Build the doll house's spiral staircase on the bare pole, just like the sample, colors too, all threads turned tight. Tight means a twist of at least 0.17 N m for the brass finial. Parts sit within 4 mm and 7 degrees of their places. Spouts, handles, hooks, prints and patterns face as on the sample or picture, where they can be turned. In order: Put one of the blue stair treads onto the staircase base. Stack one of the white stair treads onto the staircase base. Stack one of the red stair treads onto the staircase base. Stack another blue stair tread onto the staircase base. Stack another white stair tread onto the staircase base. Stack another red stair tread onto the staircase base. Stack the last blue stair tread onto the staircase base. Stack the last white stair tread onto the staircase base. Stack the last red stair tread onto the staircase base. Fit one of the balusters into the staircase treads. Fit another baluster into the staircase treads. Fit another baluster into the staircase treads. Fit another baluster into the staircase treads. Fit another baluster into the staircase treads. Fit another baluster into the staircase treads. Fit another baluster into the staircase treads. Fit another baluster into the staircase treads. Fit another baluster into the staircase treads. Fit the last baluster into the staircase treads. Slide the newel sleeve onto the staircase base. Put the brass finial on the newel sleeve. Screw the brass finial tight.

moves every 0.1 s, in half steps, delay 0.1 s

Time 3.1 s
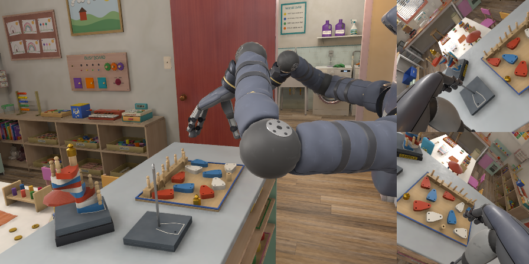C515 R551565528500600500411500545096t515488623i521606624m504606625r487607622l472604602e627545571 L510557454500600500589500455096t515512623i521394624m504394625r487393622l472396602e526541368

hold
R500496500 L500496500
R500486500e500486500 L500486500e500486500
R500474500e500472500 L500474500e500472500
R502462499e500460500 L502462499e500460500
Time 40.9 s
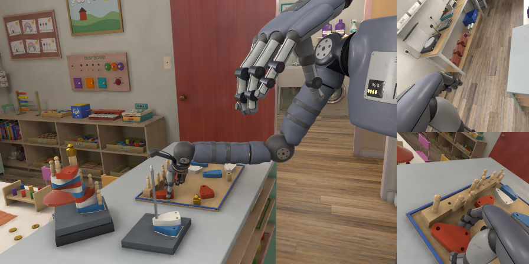C515 R467629517474596498492500600046t516515624i524576625m507576625r490540566l478539560e563584494 L528519357500600500595500532096t515512623i521394624m504394625r487393622l472396602e600502308

Rt504543486i498479495m499481494l501501497
R501492502t504543484i498476494m500479493r500500497
R502478499r500500497l500500498
R501450491500494500500l500500498
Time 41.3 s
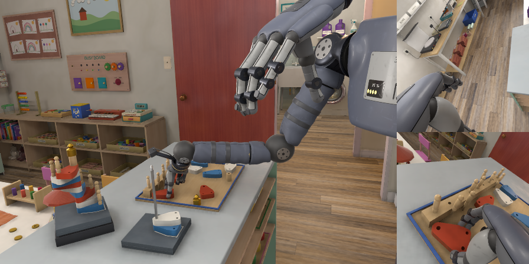C515 R467628517474597498492500600044t515518624i525576625m507576625r490540562l479540556e563584494 L528519357500600500595500532096t515512623i521394624m504394625r487393622l472396602e600502308

R500428480500486500500r500500497l500500498e502500510
R500412470500478500500e501500513
R501404461500470500500t505542484r500501497l500501498e499500509
R501402452500466500500e494498507
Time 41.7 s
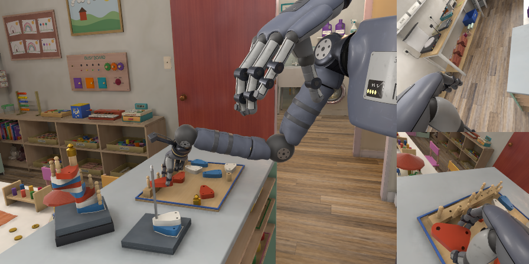C515 R467612512474597495480500598044t515518624i525576625m507576625r490540559l479540554e564584496 L528519357500600500595500532096t515512623i521394624m504394625r487393622l472396602e600502308

R500404450500464500500
R500404450500462500500t506543484i496475494r500501498l500501498
R500404450500462500500
R500406448499462498500
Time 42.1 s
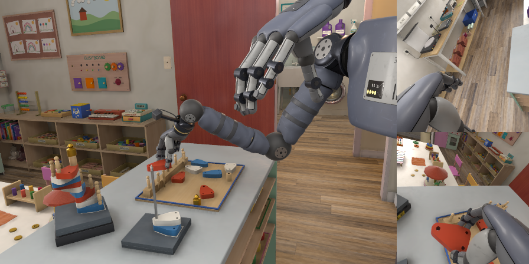C515 R467588500477597488451499587044t515518624i524576625m507576625r490542557l478542551e560582497 L528519357500600500595500532096t515512623i521394624m504394625r487393622l472396602e600503308

R500412448499464498500r499502499
R500428448500464500500
R500450448498462501500
R500472448498462501500e489490505
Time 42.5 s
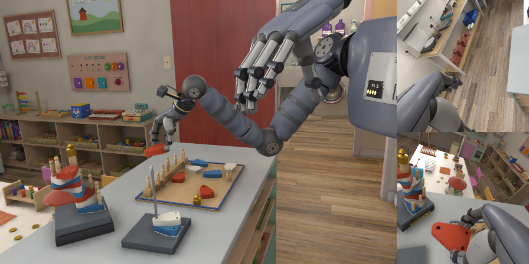C515 R468573488482597482429500571044t516518624i524577626m507576625r490543556l478542551e554578496 L528519357500600500595500532096t515512623i521394624m504394625r487393622l472396602e600503308

R500488450500462500500
R500498450500462500500
R500500448498462501500
R499500451498466501500
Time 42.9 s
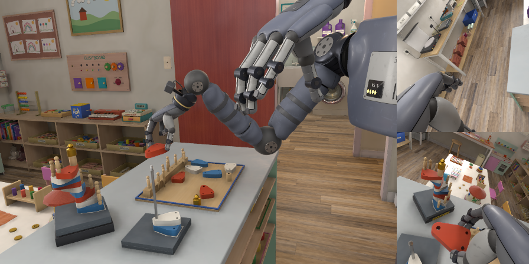C515 R468572477488597477412500548044t516518624i524577626m507576625r490543556l478542551e553578496 L528519357500600500595500532096t515512623i521394624m504394625r487393622l472396602e600503308

R499500457500470500500
R500500470500478500500
R500500480498486501500
hold
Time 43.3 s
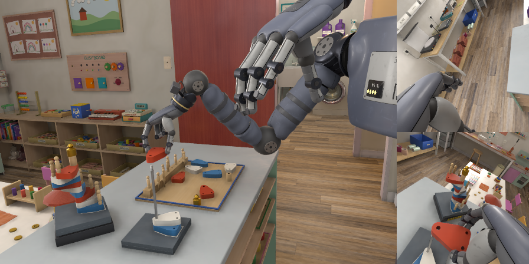C515 R468572469491597475405500532044t516518624i524577626m507576625r490543556l478542551e553577496 L528519357500600500595500532096t515512623i521394624m504394625r487393622l472396602e600503308

R501500497500498500500
hold
hold
R501504502498504501500
R503512501498506501500
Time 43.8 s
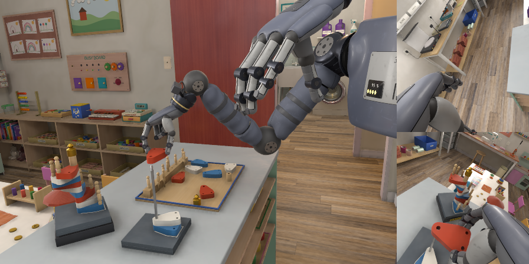C515 R468572469492597475405500531044t516518624i524577626m507576625r490543556l478542551e553578496 L528519357500600500595500532096t515512623i521394624m504394625r487393622l472396602e600503308

R502516499
R500518500
R501520502
R501520502
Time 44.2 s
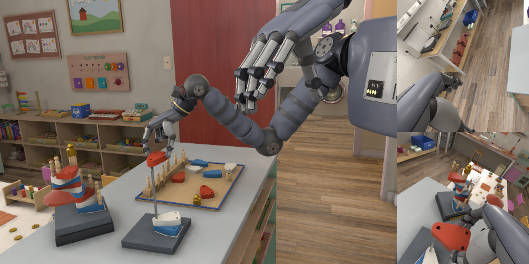C515 R468575469491596475406500534044t516518624i524577626m507576625r490543556l478542551e555579496 L528519357500600500595500532096t515512623i521394624m504394625r487393622l472396602e600503308

R501520502
R499518503
R501512502
hold
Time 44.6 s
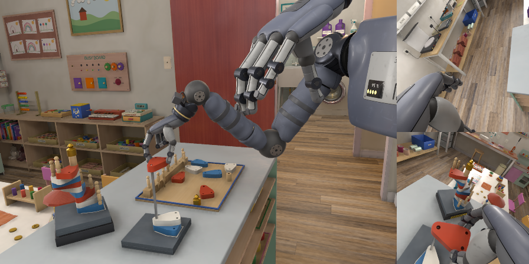C515 R468579469491596475406500533044t516518624i524576626m507576625r490543556l478542551e557581496 L528519357500600500595500532096t515512623i521394624m504394625r487393622l472396602e600503308

hold
hold
R503512501500506500500
R504528500500514500500
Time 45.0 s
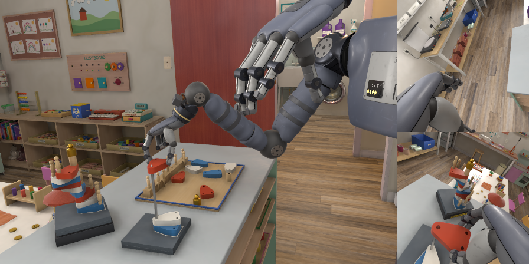C515 R468580469491596475406500534044t516518624i524576626m507576625r490543556l478542551e557581496 L528519357500600500595500532096t515512623i521394624m504394625r487393622l472396602e600503308

R510554498500524500500
R513574495500532500500e538522493
R513570495500530500500e529516507
R509556496500524500500e519510505
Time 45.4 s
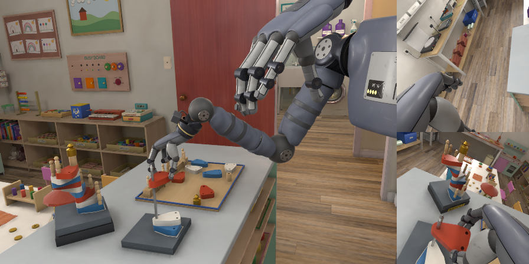C515 R470592468486596477414500551044t516518624i524576626m507576625r490543556l478542551e563584494 L528519357500600500595500532096t515512623i521394624m504394625r487393622l472396602e600502308

R509548496500520500500e514508503
R508548494500522500500e511506506
R509564492500528500500e514506496
R511574491500532500500e511504495
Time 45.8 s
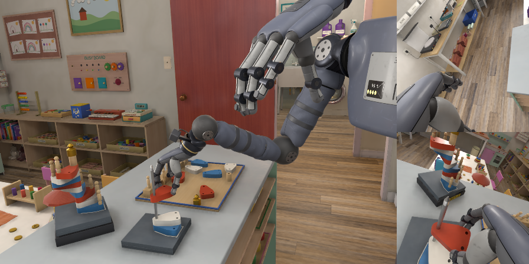C515 R472605467482596480425500566044t516518624i524576626m507576625r490543556l478542551e568587495 L528519357500600500595500532096t515512623i521394624m504394625r487393622l472396602e600503308

R509562492500526500500e507502495
R507542495500516500500t503534490i498481496m499484496e500500500
R503522497500508500500t501512498i499494499m500495499e498500501
R500510500t500499500i500501500m500501500e498500501
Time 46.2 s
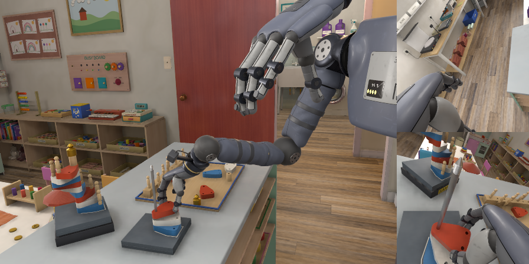C515 R473615465479596483435500576044t516517624i524577626m507576625r490543556l478542551e568587495 L528519357500600500595500532096t515512623i521394624m504394625r487393622l472396602e600503308

Rt500498500i500502500m500502500e498500501
Rt500497500i500503500m500503500
R502500499t500497500i500504500m500504500
Rt500490500i500509500m500510500r500498504l501498502
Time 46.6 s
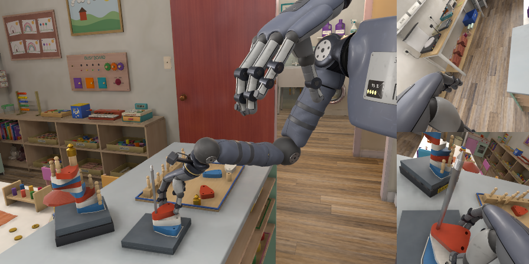C515 R473616465479596483435500576050t516514624i524579626m507579625r490543556l478542551e568587495 L528519357500600500595500532096t515512623i521394624m504394625r487393622l472396602e600503308

Rt500493500i500506500m500507500r500499503l500499503
Rt499496500i500503500m500503500r500498507l501498506
R500494500t499501500r500500504
R501482502i500499500l500500502
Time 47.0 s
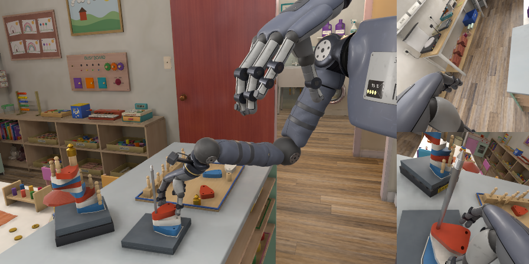C515 R474616465479596483435500576064t515507625i524586626m507586625r490541561l478540556e568587495 L528519357500600500595500532096t515512623i521394624m504394625r487393622l472396602e600503308

R505476511500504500500t500501500r500500502l500500502
R512476528500506500500r500500502
R524484551499510498500l501499502
R535492577500516500500r500500502l501500501
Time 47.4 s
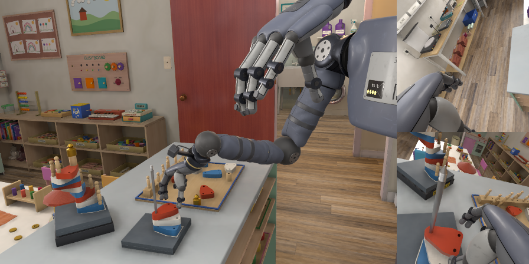C515 R475611469479596483437500578062t515508625i524585626m507586625r490541564l478539558e569587496 L528519357500600500595500532096t515512623i521394624m504394625r487393622l472396602e600503308

R542498593500520500500l501500501
R545500601500520500500r500499501e544506553
R546500602502522499500e545502555
R546500602502522499500
